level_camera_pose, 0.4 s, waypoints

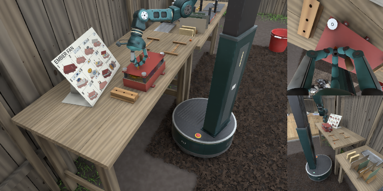R -70 580 981, -1 100 0, 46 0 89, 16, tips 0 -15 152, 15 8 152, -14 8 152. Base. Camera 1543, -4 64 77, 100 6 0
R483645495499600500546500589016t500500500i500500500m500500500 B500500500

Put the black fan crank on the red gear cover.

R483648495499600500546500589001t501510495i485491492m514495493
